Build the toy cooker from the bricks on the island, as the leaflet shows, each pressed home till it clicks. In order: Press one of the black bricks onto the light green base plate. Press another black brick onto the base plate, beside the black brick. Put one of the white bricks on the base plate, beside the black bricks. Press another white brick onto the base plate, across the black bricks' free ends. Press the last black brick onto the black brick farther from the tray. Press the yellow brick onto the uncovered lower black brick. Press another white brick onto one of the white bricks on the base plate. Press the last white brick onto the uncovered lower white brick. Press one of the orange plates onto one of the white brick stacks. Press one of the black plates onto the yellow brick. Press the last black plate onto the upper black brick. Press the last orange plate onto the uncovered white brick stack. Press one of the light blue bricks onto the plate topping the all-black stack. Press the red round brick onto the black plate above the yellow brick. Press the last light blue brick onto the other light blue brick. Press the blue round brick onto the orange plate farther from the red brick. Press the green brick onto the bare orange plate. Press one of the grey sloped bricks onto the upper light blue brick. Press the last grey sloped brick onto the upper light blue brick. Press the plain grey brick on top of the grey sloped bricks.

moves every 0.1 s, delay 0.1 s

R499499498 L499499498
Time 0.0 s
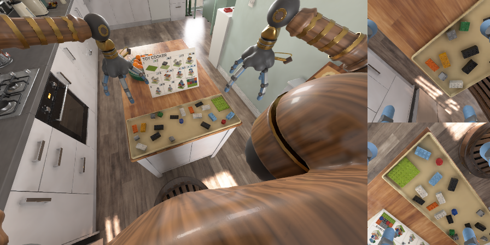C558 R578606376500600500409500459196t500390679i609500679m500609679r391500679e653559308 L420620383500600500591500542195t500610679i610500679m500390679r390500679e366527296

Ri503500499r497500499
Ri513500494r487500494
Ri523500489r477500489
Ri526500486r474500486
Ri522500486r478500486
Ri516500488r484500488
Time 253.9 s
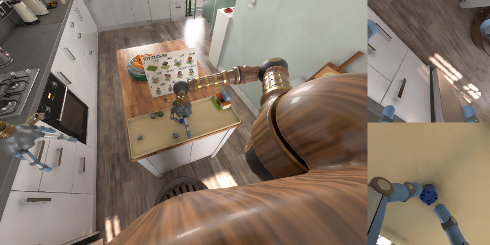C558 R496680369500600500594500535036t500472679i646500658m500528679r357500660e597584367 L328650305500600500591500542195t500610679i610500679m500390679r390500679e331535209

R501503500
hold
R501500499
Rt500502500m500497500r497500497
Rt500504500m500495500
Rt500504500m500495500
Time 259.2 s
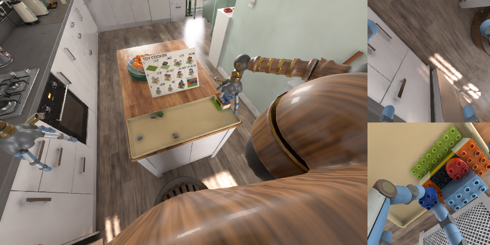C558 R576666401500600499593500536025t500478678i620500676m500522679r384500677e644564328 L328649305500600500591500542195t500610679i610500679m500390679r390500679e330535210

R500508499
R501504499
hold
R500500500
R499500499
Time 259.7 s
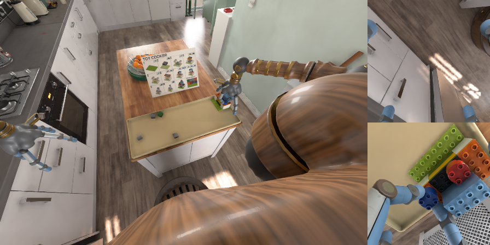C558 R576669401500600500593500536025t500478678i620500676m500522679r384500677e644566328 L328649305500600500591500542195t500610679i610500679m500390679r390500679e331535210

R500500498
hold
R502500499
R501501499
R500504499
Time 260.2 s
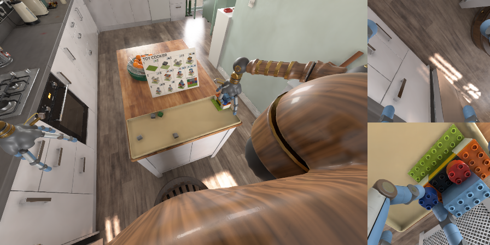C558 R576669401500600500593500536025t500478678i620500676m500522679r384500677e644566328 L328650305500600500591500542195t500610679i610500679m500390679r390500679e331535210

R500507499
R500510499
R500512499
R500514499
hold
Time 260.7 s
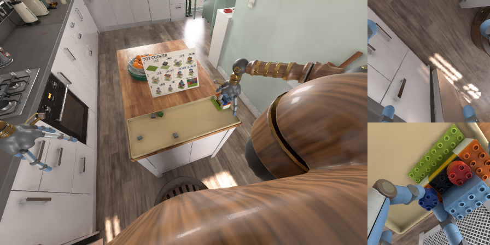C558 R576670402500600500593500536024t500478677i620500676m500522678r384500677e644567329 L328650305500600500591500542195t500610679i610500679m500390679r390500679e331535211

hold
hold
hold
R501508499
R501503499t500521488m500468480r501500500
R500502499t500507496m500488494
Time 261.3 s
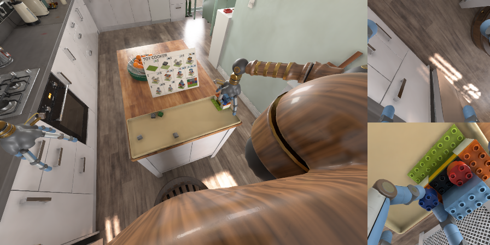C558 R576670402500600500593500536024t500478677i620500676m500522678r384500677e644567330 L328650306500600500591500542195t500610679i610500679m500390679r390500679e331536211

R500500499t500500499m499500500r499500500
R500499499t500499500m500501500r499500500
R500499499t500499500m500501500
R500498499t500499499m500502499
R500497499t500494500i505500497m500506500r495500497
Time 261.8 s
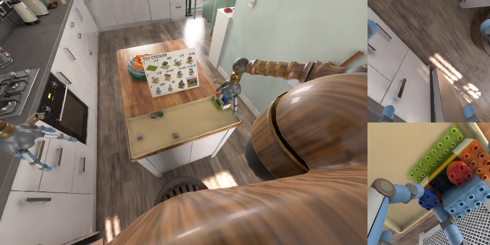C558 R576670401500600500593500536029t500476678i620500676m499524679r383500677e644566328 L328649305500600500591500542195t500610679i610500679m500390679r390500679e330535210

R500497499t500488500i514500491m500512499r484500491
Rt500490501i515500490m500510500r483500490
Rt500495501i516500489r484500490
Rt500499501i514500490r486500490
R500498499i511500492m501500501r489500492
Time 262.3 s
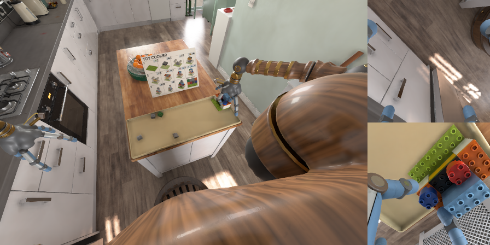C558 R576669401500600500593500536051t500465678i634500666m499535678r367500667e644565328 L328649305500600500591500542195t500610679i610500679m500390679r390500679e331535210

R500494499r491500493
R500488499t500501500i503500497
R498479498t500504499i501500499m500496499r498500498
R493474497500501500500t500503500i502500498m500497500r499500499e500491501
R477481495500504500500t500503499i502500498m500495498e494497510
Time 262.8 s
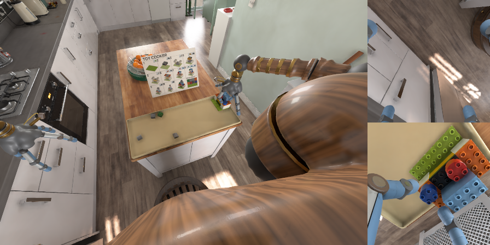C558 R576664401500600500593500536050t500466679i643500660m500535679r355500658e644562328 L328649305500600500591500542195t500610679i610500679m500390679r390500679e330535210

R461493493500508500500t500509496i499500501m500485494r505500504e485501522
R451501493500509500500t500504500i503500497m500496500r499500500
R449505492500509500500t500505498i502500498m500493497r501500501
R449506491500509500500t500512494i499500500m500483491r505500504
R450506491500509500500t500497502i503500497m500503502r498500499
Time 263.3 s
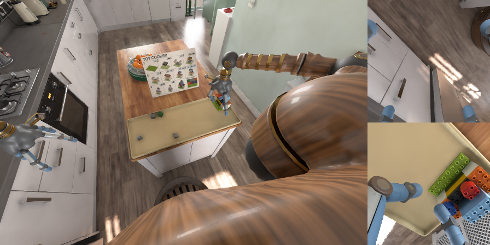C558 R555661398500600500597500523033t500473677i643500661m500525677r356500659e637563338 L328650305500600500591500542195t500610679i610500679m500390679r390500679e331535210

R451506491500509501500t500504499i502500498m500494498r502500501
R450506491500509501500t500492505i507500494m500512507r496500496
R450506492500509500500e467515529
R450506492501509500500i505500496e464517528
R450506491500509501500i503500497r498500499
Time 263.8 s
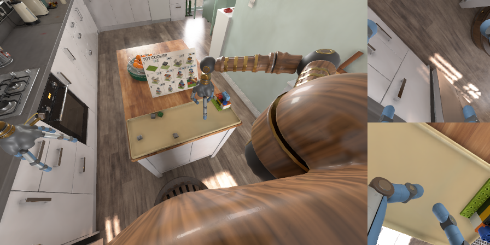C558 R528664394500600500600500505031t500474678i643500661m500524677r356500659e621568354 L328650305500600500591500542195t500610679i610500679m500390679r390500679e331535210

R450505491500509501500
R450506492500509500500
R450506492501509500500
R451506491501509501500
R451506491500509501500
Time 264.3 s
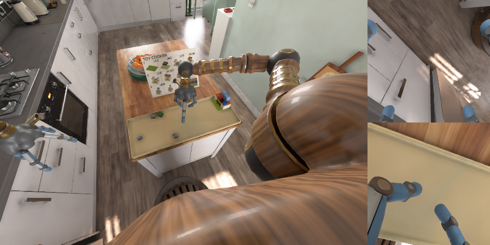C558 R500668390501600500599499487036t500472679i646500658m500528678r354500657e599575368 L328650305500600500591500542195t500610679i610500679m500390679r390500679e331535209

R451506492500509501500
R451505492501509501500e453514513
R452506492501509501500e453516510
R454506492500509500500
R461505493500508500500
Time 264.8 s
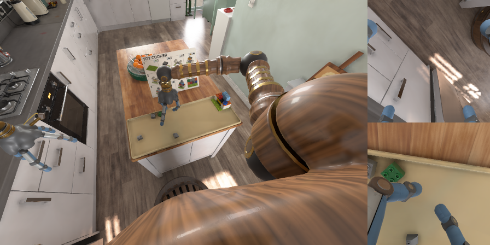C558 R473671385500600500595500470036t500472679i646500658m500528678r354500657e575582376 L328650305500600500591500542195t500610679i610500679m500390679r390500679e331535209

R469503494501506501500
R479501496501504501500
R488501497500502501500
R495501499
hold
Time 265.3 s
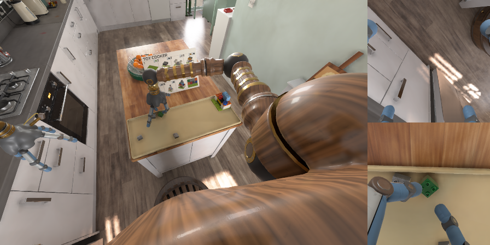C558 R457673383501600500592499460036t500472679i646500658m500528678r354500657e560584378 L329650304500600500591500542195t500610679i610500679m500390679r390500679e332535209

R501499499
hold
hold
hold
R503499500
hold
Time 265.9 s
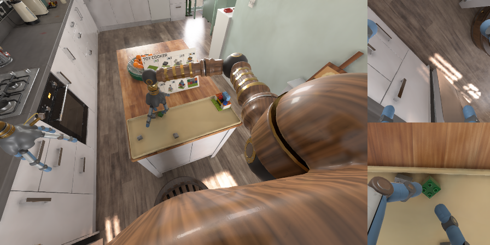C558 R456673383500600500592500460036t500472679i646500658m500528678r354500657e559584378 L329650304500600500591500542195t500610679i610500679m500390679r390500679e331535209

hold
hold
R501505500
R502511500
R502513499
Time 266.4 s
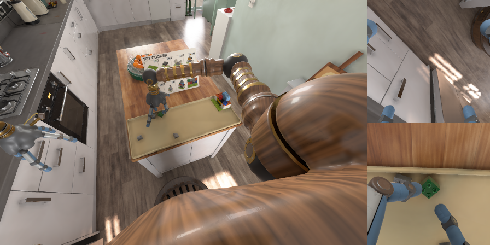C558 R457674383500600500592500460036t500472679i646500658m500528678r354500657e559585377 L328650305500600500591500542195t500610679i610500679m500390679r390500679e331535209

R501512500501500501500
R501512500
R502511499
R502507499
R501504500
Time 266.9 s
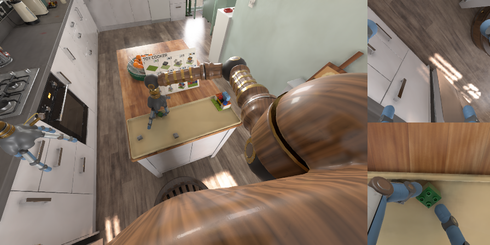C558 R457681383500600500592501460036t500472679i646500658m500528678r354500657e559588377 L329650304500600500591500542195t500610679i610500679m500390679r390500679e331535209

hold
hold
Rt500502500m500498500
Rt500505500m500496500
hold
Rt500505500m500496500
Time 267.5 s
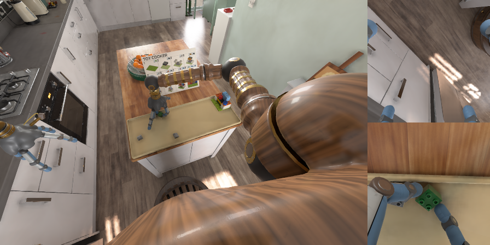C558 R457682383500600500592501460033t500474679i646500658m500526679r354500657e559589376 L329650304500600500591500542195t500610679i610500679m500390679r390500679e331535209

Rt500501500m499500500
Rt500502499i497500502m500496498r502500502
Rt500502498i493500506r505500504
Rt500504499i493500506m500494498r506500505
Ri494500505r505500504
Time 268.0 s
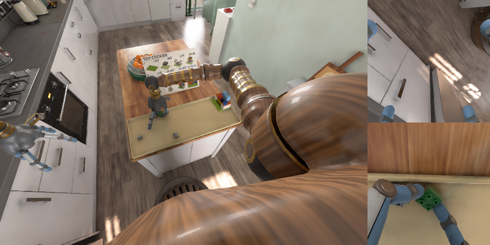C558 R457682383500600500592501460029t500476679i642500661m500524678r357500660e559589376 L329650305500600500591500542195t500610679i610500679m500390679r390500679e331535209

Rt500503499i492500506r506500505
Rt500503498r506500505
R501499499t500506497i496500503m500491496r505500503
R501494499t500515492i498500502m500479488r501500501
R503487500t500524485i495500503m500466477r502500501
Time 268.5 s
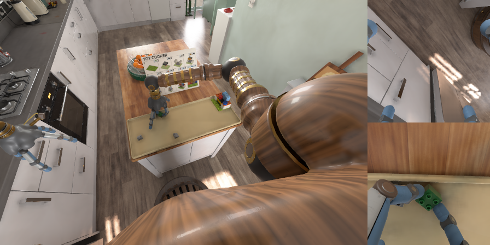C558 R457682383500600500592501460027t500477679i633500668m500524679r365500667e559589376 L328650305500600500591500542195t500610679i610500679m500390679r390500679e331535209

R508480502500499500500t500528481i494500504m500460471r507500505
R515476505500497500500r507500504
R529480510500495500500t500527483i493500504r508500505
R542487514500492500500r507500504e535492496
R549491517499491500500t500526483i494500503r508500504e540495493
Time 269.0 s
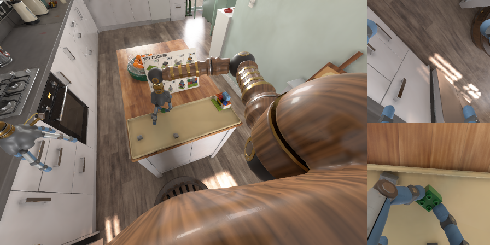C558 R466672387500600501594501466025t500479678i626500673m500523678r373500671e567583377 L329650305500600500591500542195t500610679i610500679m500390679r390500679e332535209

R550492518499491500500i495500502
R549492518500491499500i495500502r505500503
R549491517500490499500i495500502r506500503
R549491517500490500500
R550492517500491500500i497500501r502500501
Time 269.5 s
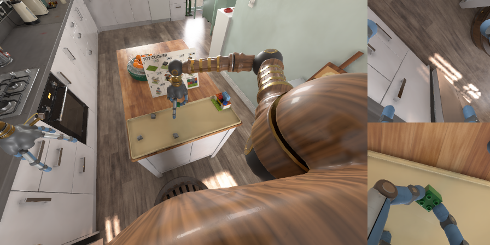C558 R492668396500600501599500484025t500479678i618500676m500523678r382500676e589577372 L328650304500600500591500542195t500610679i610500679m500390679r390500679e331535209

R550492518500491499500r501500500
R550492518500491499500
R549491518500491500500e529492484
R549491517499491500500e528495483
R549491517500491499500
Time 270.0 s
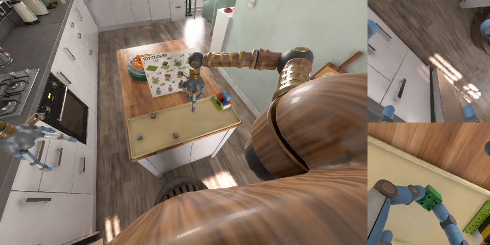C558 R518663406499600500600501501025t500479678i615500677m500523678r384500677e609571362 L328650305500600500591500542195t500610679i610500679m500390679r390500679e331535209

R549491517500491499500
R549491518500491500500
R549492518500491500500
R549492517500491499500
R549491517500490499500
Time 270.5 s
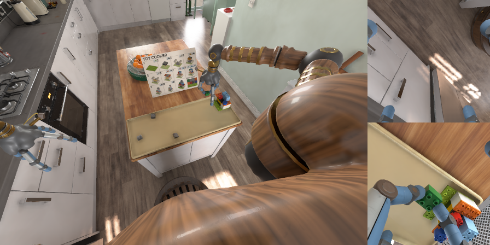C558 R545659416500600500598500519025t500479678i615500677m500523678r384500677e623566352 L328649305500600500591500542195t500610679i610500679m500390679r390500679e331535209

R548491517500491500500
R547492517500491500500e512500488
R543494515500492499500
R536499512501493499500
R524509507501496499500
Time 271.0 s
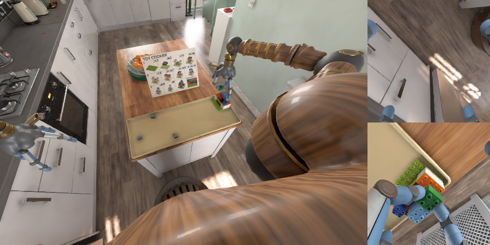C558 R570655425500600499594500535025t500479678i615500677m500523678r384500677e631564344 L328649305500600500591500542195t500610679i610500679m500390679r390500679e330535209

R511517503500498500500
R503516501
R500511499
R500505498
hold
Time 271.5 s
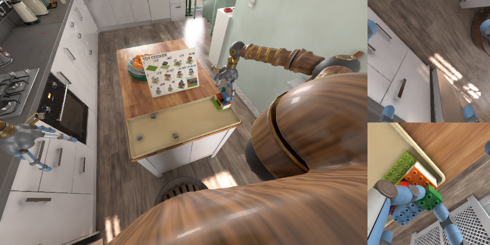C558 R574663427500600499592500538025t500479678i615500677m500523678r384500677e632567343 L328649305500600500591500542195t500610679i610500679m500390679r390500679e331535209

hold
hold
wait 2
R499499499
hold
R499499499
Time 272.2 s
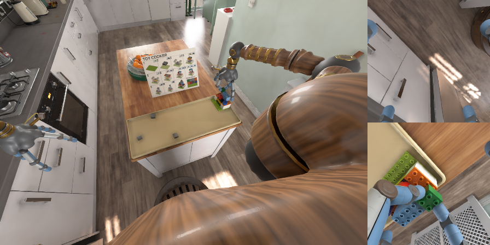C558 R574663427500600500592500538025t500479678i615500677m500523678r384500677e632567343 L328649305500600500591500542195t500610679i610500679m500390679r390500679e331535209

hold
hold
hold
R500504498501500500500
R500510497
R501512497
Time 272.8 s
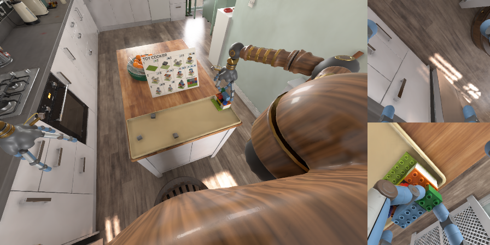C558 R574664427500600500592500538025t500479678i615500677m500523678r384500677e632568343 L328649305500600500591500542195t500610679i610500679m500390679r390500679e331535209

R501511497
R501508497
R501504497
R500501497
hold
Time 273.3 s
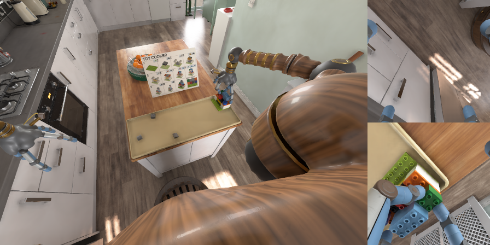C558 R574669426500600500592500538025t500479678i615500677m500523678r384500677e632571343 L328649305500600500591500542195t500610679i610500679m500390679r390500679e331535209

R500499499
R502499500
R501500500
R500500499
R500501498t500526484m501460471
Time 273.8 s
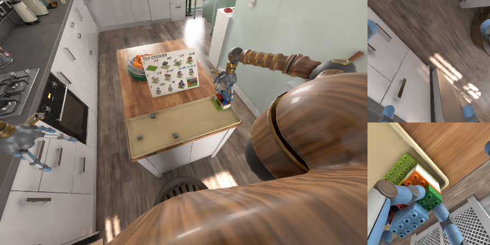C558 R574669426500600500592500538025t500479678i615500677m500523678r384500677e632571343 L328649305500600500591500542195t500610679i610500679m500390679r390500679e331535210

R500504499
R500507499
R500510499
R500512499
R500514499t500527483m500461473
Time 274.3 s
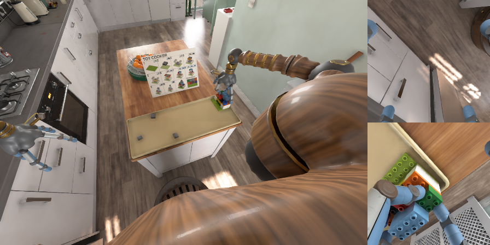C558 R575670426500600501592499538024t500479678i615500677m500523678r384500677e632572343 L328650305500600500591500542195t500610679i610500679m500390679r390500679e331535210

R500514499
hold
hold
hold
R500508499
R500503499t500520488m500469481
